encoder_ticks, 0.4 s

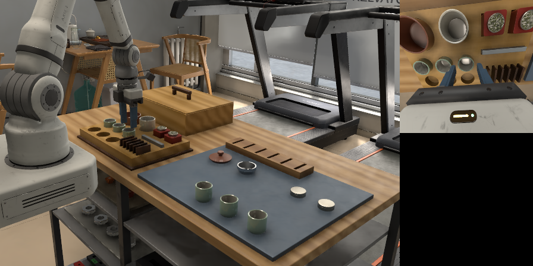R joints -22 24 130 0 26 23, 424 145 85, 0 0 -100, -3 -100 0, 50. Torso joints 505. Base. Camera -321 -987 554, 64 68 -35, 73 -68 2
1803,2319,3532,2052,2341,2310,50,505,0,0,2048

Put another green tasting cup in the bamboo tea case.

1910,2268,3589,2053,2335,2203,60,504,0,0,2048
